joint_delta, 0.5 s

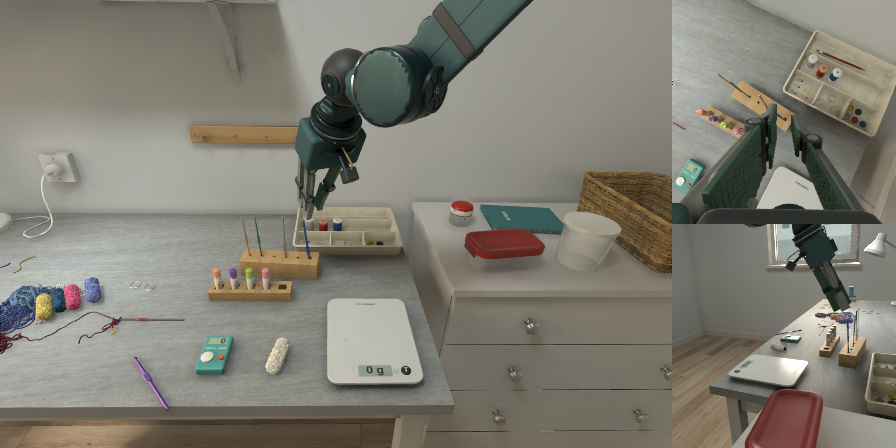R joints 89 32 138 -10 64 22, 6 -912 214, -14 -44 -89, -95 31 0, 22. Torso joints 193. Camera 500 -370 560, -64 -60 -48, -69 72 1

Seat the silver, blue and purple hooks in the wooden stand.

R499547526493490503500
